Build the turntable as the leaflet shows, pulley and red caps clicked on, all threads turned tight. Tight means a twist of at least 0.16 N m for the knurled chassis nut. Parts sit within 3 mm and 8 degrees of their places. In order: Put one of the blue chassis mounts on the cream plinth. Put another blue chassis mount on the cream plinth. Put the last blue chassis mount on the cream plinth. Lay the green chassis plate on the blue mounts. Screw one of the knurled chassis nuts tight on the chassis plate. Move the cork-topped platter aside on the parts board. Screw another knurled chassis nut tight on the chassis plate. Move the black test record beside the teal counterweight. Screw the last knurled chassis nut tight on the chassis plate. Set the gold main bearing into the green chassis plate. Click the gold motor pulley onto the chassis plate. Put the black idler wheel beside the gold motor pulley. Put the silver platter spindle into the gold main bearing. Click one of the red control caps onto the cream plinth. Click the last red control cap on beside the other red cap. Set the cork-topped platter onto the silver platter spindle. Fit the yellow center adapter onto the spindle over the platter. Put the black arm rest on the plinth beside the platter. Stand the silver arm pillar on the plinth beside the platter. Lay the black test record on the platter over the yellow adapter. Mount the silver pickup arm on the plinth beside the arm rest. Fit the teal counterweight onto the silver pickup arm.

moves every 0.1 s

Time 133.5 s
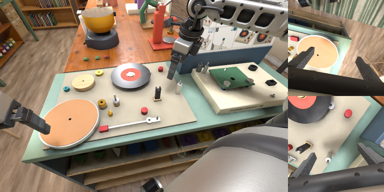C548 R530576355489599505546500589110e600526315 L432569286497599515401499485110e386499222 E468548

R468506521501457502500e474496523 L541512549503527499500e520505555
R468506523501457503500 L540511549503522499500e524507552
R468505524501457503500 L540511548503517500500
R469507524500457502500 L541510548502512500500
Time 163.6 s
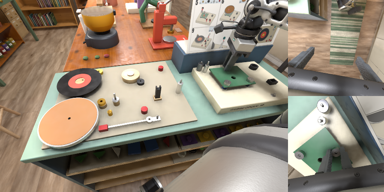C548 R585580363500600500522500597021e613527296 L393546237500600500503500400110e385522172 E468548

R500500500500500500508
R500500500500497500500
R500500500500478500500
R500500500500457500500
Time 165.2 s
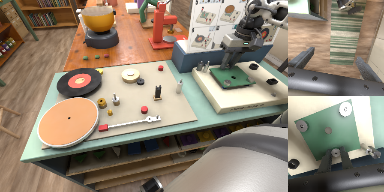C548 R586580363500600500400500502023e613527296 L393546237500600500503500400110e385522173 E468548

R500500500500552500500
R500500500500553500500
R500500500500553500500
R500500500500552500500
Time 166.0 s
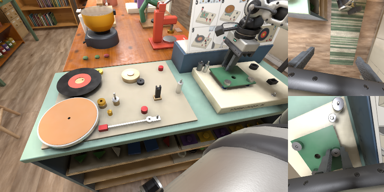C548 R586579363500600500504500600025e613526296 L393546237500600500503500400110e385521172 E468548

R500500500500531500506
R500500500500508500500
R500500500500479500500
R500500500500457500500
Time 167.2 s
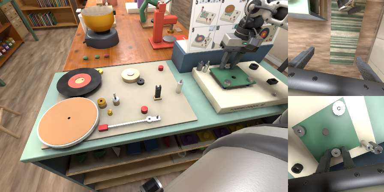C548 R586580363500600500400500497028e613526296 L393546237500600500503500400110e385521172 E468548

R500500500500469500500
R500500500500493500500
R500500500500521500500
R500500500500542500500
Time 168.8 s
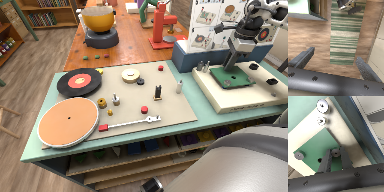C548 R585580363500600500523500597023e613526296 L393546237500600500503500400110e385521172 E468548

R501500500500500500510
R501500500500496500506
R501500500500477500500
R500499500500457500500
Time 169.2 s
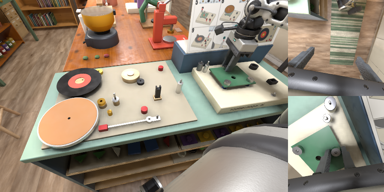C548 R586580363500600500500500600029e613526296 L393546237500600500503500400110e385521172 E468548

R499499500500448500500e500503501 Le499500500
R499500500500447500500
R500500500500447500500
R500501499499448500500
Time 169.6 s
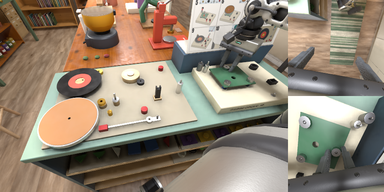C548 R586580363500600500428500569029e613527296 L393546237500600500503500400110e385522172 E468548

R500500500500448500500
R500500500500447500500
R500500500500447500500
R500500500500451500482
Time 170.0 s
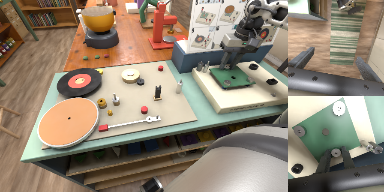C548 R586580363500600500400500497029e613526296 L393546237500600500503500400110e385522172 E468548

R500500500500469500500e500503501
R500500500500493500500 Le502497498
R500500500500521500500e501501501
R500500500500542500500
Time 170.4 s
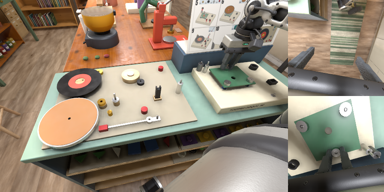C548 R585580363500600500400500502021e613526296 L393546237500600500503500400110e385521172 E468548

R500500500500551500500
R500500500500553500500
R500500500500553500500
R500500500500553500500
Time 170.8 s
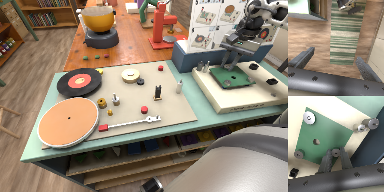C548 R585580363500600500432500573021e613526296 L393546237500600500503500400110e385521172 E468548

R500500500500553500500e500503501 Le499500500
R500500500500553500500
R500500500500553500500
R501500500500549500510
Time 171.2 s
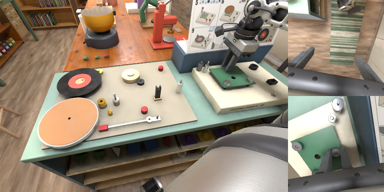C548 R585580363500600500505500600021e613527296 L393547237500600500503500400110e385521172 E468548

R501500500500531500508
R501500500500508500500
R500500500500479500500
R499500500500457500500
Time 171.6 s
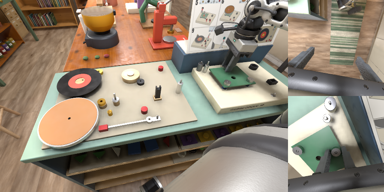C548 R586580363500600500500500600029e613527296 L393546237500600500503500400110e385521172 E468548

R499500500500448500500
R500500500500447500500
R500500500500447500500e500502501
R500500500500447500500
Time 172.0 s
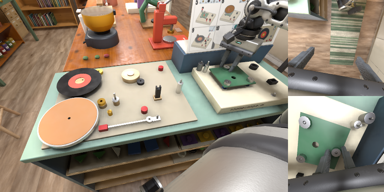C548 R586580363500600500428500569029e613526296 L393546237500600500503500400110e385521172 E468548

R500500500500447500500
R500500500500448500500
R500500500500448500500
R500500500500451500482
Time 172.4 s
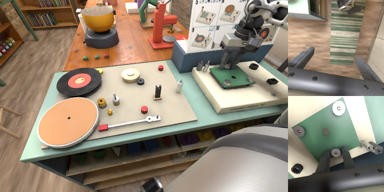C548 R585580363500600500400500497029e613526296 L393546237500600500503500400110e385521172 E468548

R500500500500469500500
R500500500500493500500
R500500500500521500500
R500500500500542500500e500504500 Le499500500
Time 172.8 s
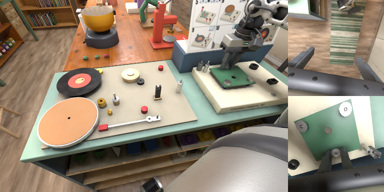C548 R586580363500600500400500502023e613526296 L393546237500600500503500400110e385521172 E468548

R500500500500551500500
R500500500500553500500
R500500500500553500500
R500500500500553500500
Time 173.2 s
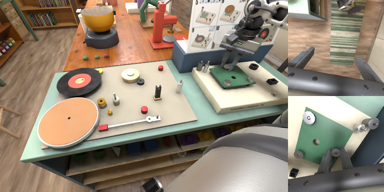C548 R585580363500600500432500573023e613526296 L393546237500600500503500400110e385521172 E468548

R500500500500553500500
R500500500500553500500
R500500500500553500500
R500500500500549500500
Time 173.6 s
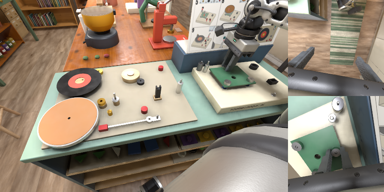C548 R585580363500600500505500600023e613526296 L393546237500600500503500400110e385521172 E468548

R500500500500530500500
R500500500500511500500
hold
hold
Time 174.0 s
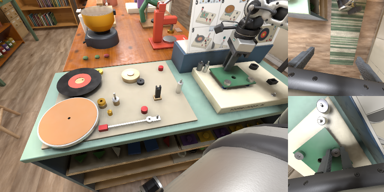C548 R585580363500600500523500597023e613526296 L393546237500600500503500400110e385521172 E468548

R500500500500500500510
R500500500500496500506
R500500500500477500500
R500500500500457500500
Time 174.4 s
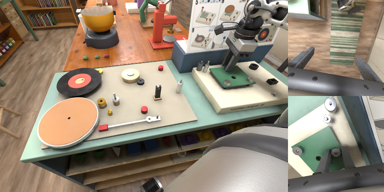C548 R585580363500600500499500600029e613526296 L393546237500600500503500400110e385521172 E468548

R500500500500449500500
R500500500500448500500
R500500500500447500500
R500500500500447500500
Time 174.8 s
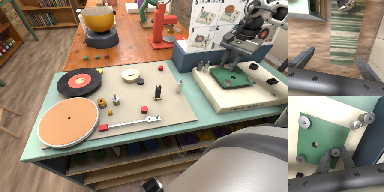C548 R585580363500600500428500569029e613525296 L393546237500600500503500400110e385521172 E468548

R500500500500447500500
R500500500500447500500
R500500500500448500500e501502500
R501500500500451500482
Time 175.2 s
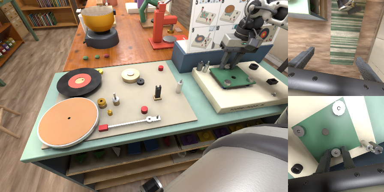C548 R586580363500600500400500497029e613525296 L393546237500600500503500400110e385521172 E468548

R500500500500469500500
R500500500500493499500
R500500500500521499500
R500500500500543500500
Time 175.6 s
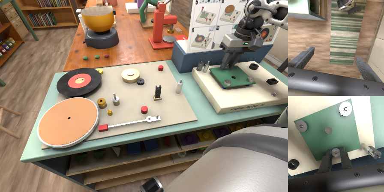C548 R586580363500600500400500502021e613525296 L393546237500600500503500400110e385521172 E468548

R500500500500551500500
R500500500500553500500
R500500500500553500500e501502500
R500500500500553500500
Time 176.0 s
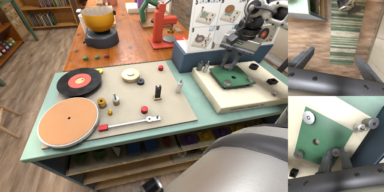C548 R586580363500600500432500573021e613525296 L393546237500600500503500400110e385521172 E468548

R500500500500553500500
R500500500500552500500
R500500500500552500500
R500500500500549500510
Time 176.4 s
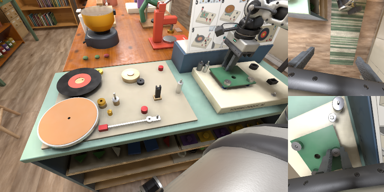C548 R586580363500600500504500600024e613525296 L393546237500600500503500400110e385521172 E468548

R500500500500531500508
R500500500500508500500
R500500500500480500500e501503500
R500500500500457500500
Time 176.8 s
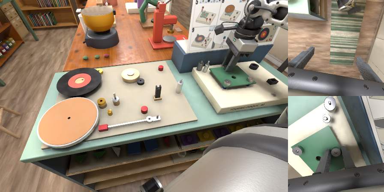C548 R586580363500600500500500600029e613525296 L393546237500600500503500400110e385521172 E468548

R499500500500448500500
R500500500500447500500
R500500500500447500500
R500500500500447500500
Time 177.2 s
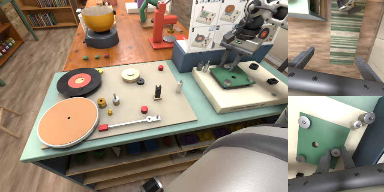C548 R585580363500600500428500569029e613525296 L393546237500600500503500400110e385521172 E468548

R500500500500448500500
R500500500499448500500e500503501
R500500500500447500500
R500500500500451500482
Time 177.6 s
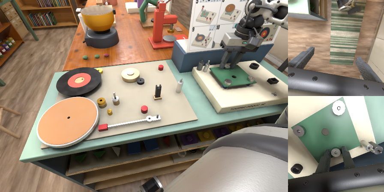C548 R585579363500600500400500497025e613525296 L393545237500600500503500400110e385521173 E468548

R500500500500469500500
R500500500500492500500
R500500500500521500500
R500500500500543500500
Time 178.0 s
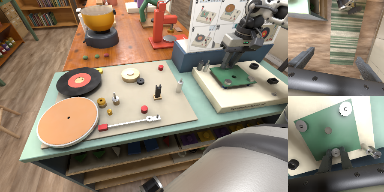C548 R586579363500600500400500502022e613525296 L393545237500600500503500400110e385521173 E468548

R500500500500552500500
R500500500500553500500
R500500500500552500500
R500500500500552500500e501503501
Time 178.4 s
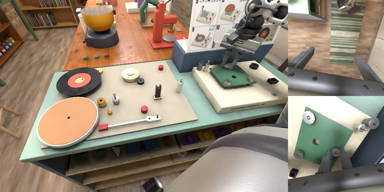C548 R586579363500600500432500573021e613524296 L393545237500600500503500400110e385521173 E468548

R500500500500553500500
R500500500500553500500
R500500500500553500500
R500500500500549500500
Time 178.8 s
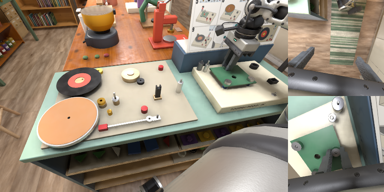C548 R586579363500600500505500600021e613525296 L393546237500600500503500400110e385521173 E468548

R500500500500531500500
hold
hold
hold
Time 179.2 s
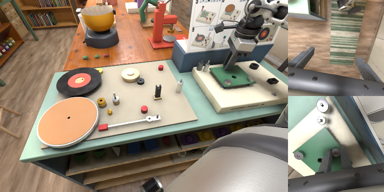C548 R586579363500600500522500597021e613525296 L393546237500600500503500400110e385521173 E468548

R500500500500500500510
R500500500500497500508
R500500500500478500500
R500500500500457500500
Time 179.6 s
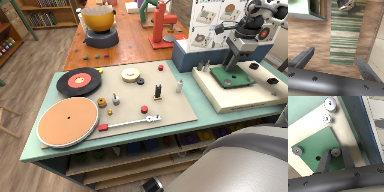C548 R586579363500600500499500600029e613525296 L393546237500600500503500400110e385521173 E468548

R500500500500449500500
R500500500500448500500e501503501
R500500500500447500500
R500500500500447500500
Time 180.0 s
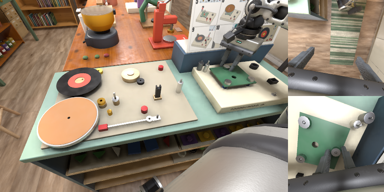C548 R586579363500600500428500569029e613525296 L393546237500600500503500400110e385521173 E468548

R500500499500447500500
R500500500500447500500
R500500500500447500500
R500500500500451500482
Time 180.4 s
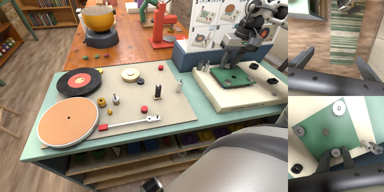C548 R586579363500600500400500497025e613525296 L393546237500600500503500400110e385521173 E468548

R500500500500470500500
R500500500500493499500
R500500500500523499500
R500500500500547500500e500503501 Le499500500
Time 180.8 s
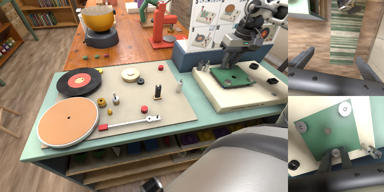C548 R586580363500600500400500505023e613524296 L393546237500600500503500400110e385521173 E468548

R500500500500557500500
R500500500500559500500
R500500500500559500500
R500500500500558500500
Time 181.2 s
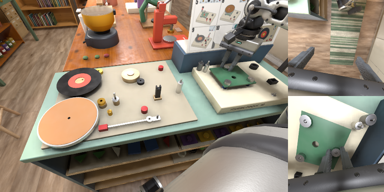C548 R585580363500600500440500580023e613525296 L393546237500600500503500400110e385521173 E468548

R500500500500558500500
R500500500500555500510
R500500500500534500506
R500500500500509500500
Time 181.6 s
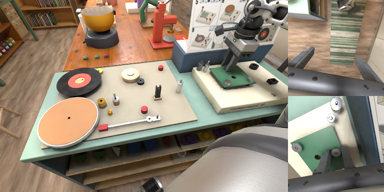C548 R585580363500600500499500600029e613525296 L393546237500600500503500400110e385521173 E468548

R500500500500483500500
R500500500500462500500e501503500
R500500500500454500500
R500500500500453500500
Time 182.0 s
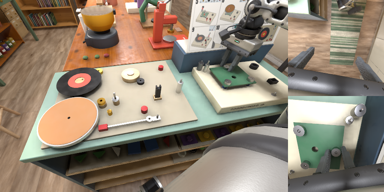C548 R586580363500600500447500585029e613525296 L393546237500600500503500400110e385521173 E468548

R500500500500454500500
R500500500500454500500
R500500500500454500500
R500500500500457500482
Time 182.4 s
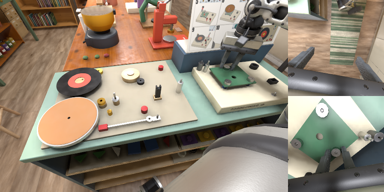C548 R585580363500600500405500531029e613525296 L393546237500600500503500400110e385521173 E468548

R500500500500473500500
R500500500500493500500
R500500500500516500500
R500500500500534500500
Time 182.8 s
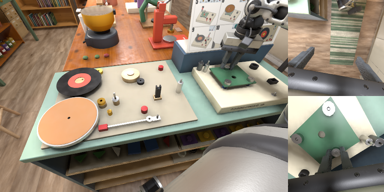C548 R586580363500600500406500533022e613525296 L393546237500600500503500400110e385521173 E468548

R500500500500541500500e500503500 Le499500500
R500500500500539500500
R500500500500524500500
hold
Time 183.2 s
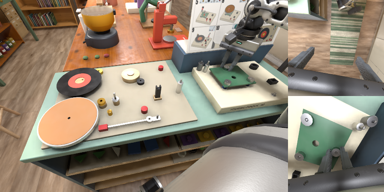C548 R586580363500600500429500571022e613525296 L393546237500600500503500400110e385522173 E468548

hold
R500500500500501500500
hold
hold
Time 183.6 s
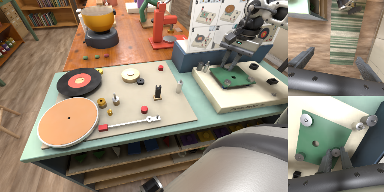C548 R585580363500600500430500571022e613525296 L393546237500600500503500400110e385522173 E468548

R500500500500510500500
R500500500500520500500
R500500500500519500500
R500500500500512500500
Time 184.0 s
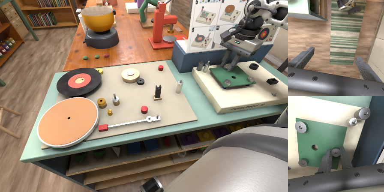C548 R585580363500600500448500585022e613525296 L393546237500600500503500400110e385522173 E468548

R500500500500506500500
hold
hold
R500500500500511500500
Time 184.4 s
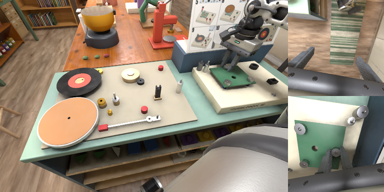C548 R585580363500600500452500588022e613525296 L393546237500600500503500400110e385522173 E468548

R500500500500521500500
R500500500500519500500
R500500500500513500500
hold
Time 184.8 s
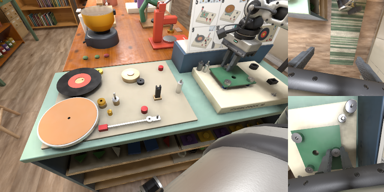C548 R585580363500600500473500596022e613525296 L393546237500600500503500400110e385522173 E468548

hold
R500500500500502500500
hold
R500500500500502500510
R500500500500502500508
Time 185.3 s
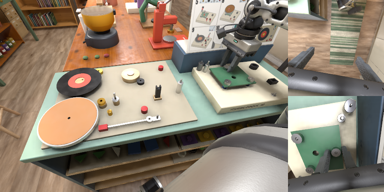C548 R585580363500600500474500597032e613525296 L393546237500600500503500400110e385522173 E468548

hold
hold
hold
hold
R499492500
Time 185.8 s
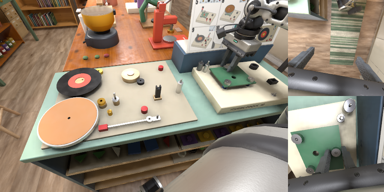C548 R585580363500600500475500597030e613525296 L393546237500600500503500400110e385522173 E468548

R495483498
R480478492
R465477485500499500508
R455483478
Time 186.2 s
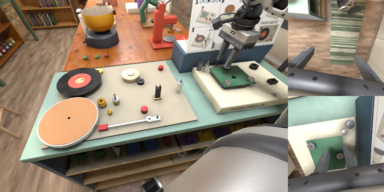C548 R575570358500600501474499597038e613525297 L393546237500600500503500400110e385522173 E468548

R449492473500499500500
R446498473
R445500474499499501500
R444500476
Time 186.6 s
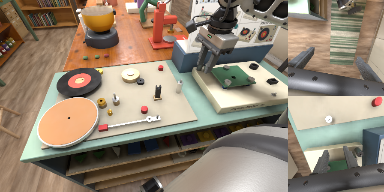C548 R551569347500600500473500596038e609526303 L393546237500600500503500400110e385522173 E468548

R443500479499499500500e476505533
R442500483e469503537 Le501498499
R441500485500499500500e463503538
R441500486e458503537
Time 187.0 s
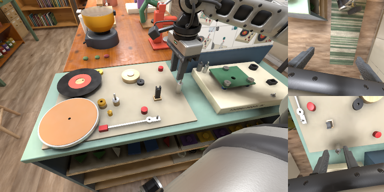C548 R525570339501600500472500596038e596529319 L393547237500600500503500400110e385522172 E468548

R441501487500499501500e452502534
R440500488500499501500
R440500488500499501500
R441501487
